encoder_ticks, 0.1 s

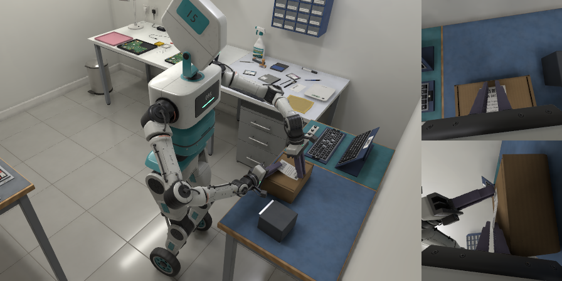R joints 53 36 -92 94 40 16 -62, 478 82 918, 34 94 -8, -22 -1 -98, 10. L joints 71 23 -72 84 -124 87 51, 586 93 913, 32 -3 -95, -11 -99 0, 20. Torso joints 388. Base. Camera 729 -1040 1900, -38 70 -61, 87 49 2
2653,2453,997,3122,2501,2228,1340,10,2850,2305,1234,3008,642,3033,2625,20,388,0,0,2048

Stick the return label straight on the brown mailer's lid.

2653,2454,1000,3129,2502,2217,1337,10,2847,2304,1232,3003,641,3029,2623,20,387,0,0,2048
